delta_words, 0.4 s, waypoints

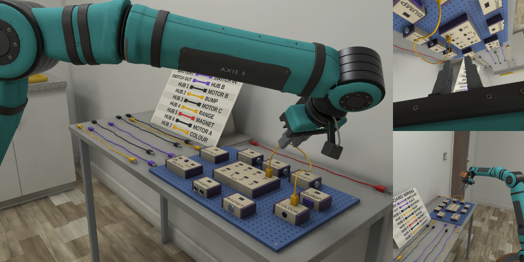R 202 257 710, -23 71 66, -94 0 -33, 22. Camera 1199, 0 31 95, 100 0 0

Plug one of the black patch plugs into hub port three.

R left 94 up 5 away 99 tipnear 23 cw 16 tipright 5
